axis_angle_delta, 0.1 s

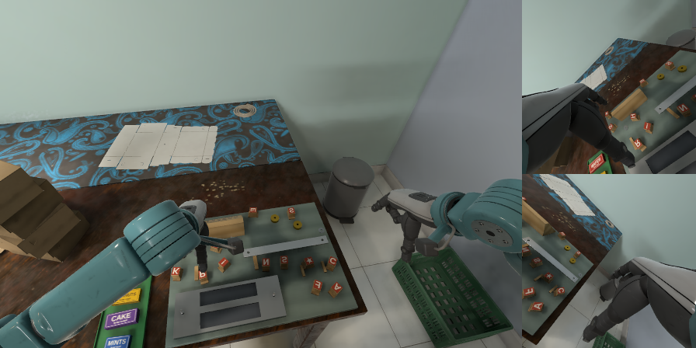R 347 -325 976, -1 0 -100, 100 0 -1, 72, tips 15 -12 123, 16 105 124, 6 44 75. L 405 60 958, 0 0 -100, -100 0 0, 71, tips 15 12 123, 15 -105 124, 6 -44 75. Base. Camera 129 -14 1419, 69 -12 -72, -18 -98 0

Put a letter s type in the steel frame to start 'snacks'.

right gripper: 5.8; thumb: 0.0 1.1 0.1; index: -0.1 -1.0 0.1; middle: 0.0 0.0 0.0
left position: 0.6 0.0 -0.2; rotation: 0.00 0.00 1.00 1.8; gripper: 5.4; thumb: 0.0 -1.1 0.2; index: 0.0 1.6 0.2; middle: 0.0 0.0 0.0
base: 0.0 0.0 0.0
